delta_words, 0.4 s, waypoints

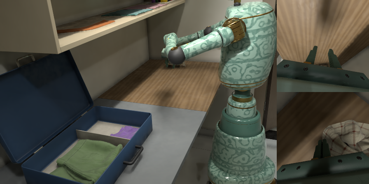R 186 698 2241, -30 87 40, 83 2 56, 2. L 166 562 1717, 0 92 39, -92 -16 37, 36. Base. Camera 748, -3 39 92, 100 9 0

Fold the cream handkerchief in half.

R right 18 up 49 near 32 tipnear 4 cw 6 tipright 1 open 3 L right 4 up 5 near 4 tipaway 4 tipright 2 B500500500
